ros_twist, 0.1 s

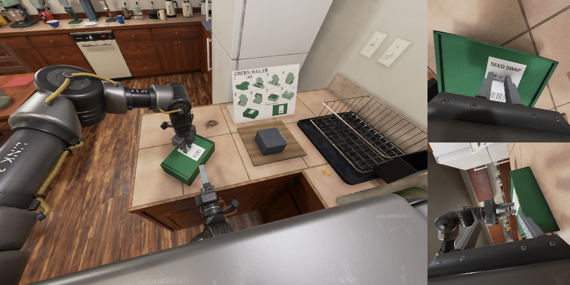R 368 -24 139, 100 5 0, 0 0 -100, 80. L 539 28 87, 3 3 -100, 76 -65 0, 25. Head -12 52. Camera 123 -15 645, 60 -13 -79, -21 -98 0

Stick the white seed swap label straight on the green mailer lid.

right_twist: {linear: {x: 0.000, y: 0.000, z: 0.000}, angular: {x: 0.00, y: 0.00, z: 0.00}}
right_gripper: {position: 0.080}
left_twist: {linear: {x: -0.070, y: -0.079, z: 0.011}, angular: {x: 0.00, y: 0.00, z: 0.00}}
left_gripper: {position: 0.025}
head: {pan: 0.00, tilt: 0.00}
